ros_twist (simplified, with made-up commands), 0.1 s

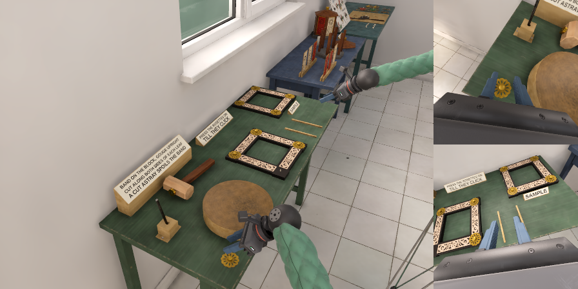R 653 -443 972, 76 -6 -64, -9 -100 0, 34. L 682 413 856, 69 18 -70, 25 -97 0, 34. Base. Camera 376 1005 1688, 42 -71 -57, -86 -50 -1

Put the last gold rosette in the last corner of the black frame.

right_twist: {linear: {x: 0.005, y: 0.001, z: -0.003}, angular: {x: 0.00, y: 0.00, z: 0.00}}
right_gripper: {position: 0.034}
left_twist: {linear: {x: -0.001, y: -0.007, z: -0.064}, angular: {x: 0.00, y: 0.01, z: 0.02}}
left_gripper: {position: 0.034}
cmd_vel: {linear: {x: 0.000, y: 0.000}, angular: {z: 0.00}}
